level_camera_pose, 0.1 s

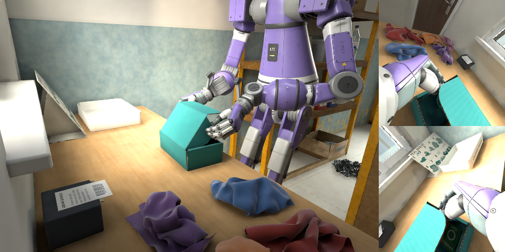R -34 276 956, -43 46 -77, -79 22 57, 0, tips 14 38 124, 20 52 124, 4 55 126, -12 52 120. L 74 277 772, -88 47 0, -12 -22 97, 0, tips 13 -38 124, 18 -53 125, 3 -55 126, -13 -53 121. Base. Camera 1155, 1 33 94, 100 -2 0
R491569489457546423421522557000t500500500i500500500m500500500r500500500 L518569443412547500488478597000t500500500i500500500m500500500r500500500 B500500500

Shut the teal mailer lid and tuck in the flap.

R493572489461543419416520551000t505528487i500487494m501487492r500497499 L519572445410543505496480598000t505469485i501514494m501514494r501503499
